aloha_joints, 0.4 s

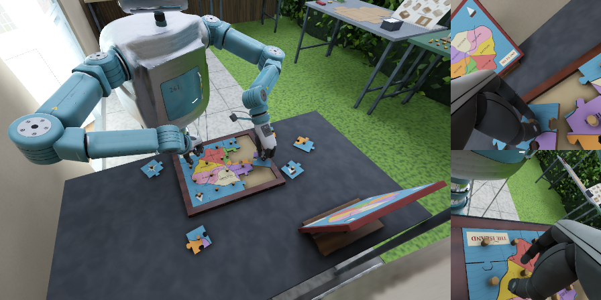R joints 99 59 -106 120 111 -50 -56, 373 -162 77, 2 0 -100, -24 97 0, 16, tips 15 25 124, 15 69 126, 7 44 74. L joints 84 20 -85 94 44 -71 61, 565 11 80, 0 0 -100, -95 30 0, 2, tips 15 -33 125, 16 -55 126, 7 -44 68. Torso joints 257. Base. Camera 796 -450 677, -45 49 -75, 74 67 -1
[1.471, 0.344, -1.485, 1.635, 0.767, -1.233, 1.067, 0.02, 0.015, -0.033, 0.125, 0.016, -0.055, 0.126, 0.007, -0.044, 0.068, 1.725, 1.036, -1.849, 2.102, 1.938, -0.872, -0.980, 0.17, 0.015, 0.025, 0.124, 0.015, 0.069, 0.126, 0.007, 0.044, 0.074, 0.257, 0.000, 0.000, 0.000]

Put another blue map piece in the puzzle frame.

[1.443, -0.054, -1.488, 1.254, 0.616, -1.498, 1.474, 0.00, 0.015, -0.037, 0.124, 0.016, -0.051, 0.125, 0.007, -0.044, 0.068, 1.740, 1.183, -1.883, 2.200, 2.050, -1.253, -1.572, 0.17, 0.015, 0.025, 0.124, 0.015, 0.068, 0.126, 0.006, 0.044, 0.074, 0.257, 0.000, 0.000, 0.000]
